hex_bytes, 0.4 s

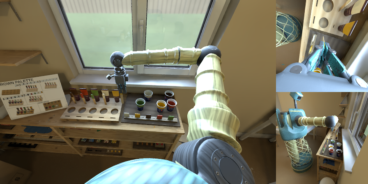R -109 489 556, 1 100 -1, 7 1 100, 1. Base. Head -37 42. Camera 743, 0 67 74, 100 0 0

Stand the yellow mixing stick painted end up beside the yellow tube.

B12A309DD8058067E0FFF800800800800800
